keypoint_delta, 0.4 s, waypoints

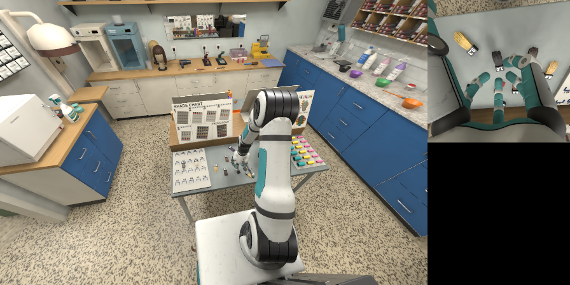R 172 834 529, -1 100 0, -66 0 75, 93, tips 0 -119 127, 26 -8 147, 13 18 147, -13 18 147, -25 -8 146. Base. Head -11 48. Camera 906, 0 75 67, 100 0 0

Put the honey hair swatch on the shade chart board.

R560526487511499503493500497t500500500i500501499m500500500r500500500l500500500 B500500500
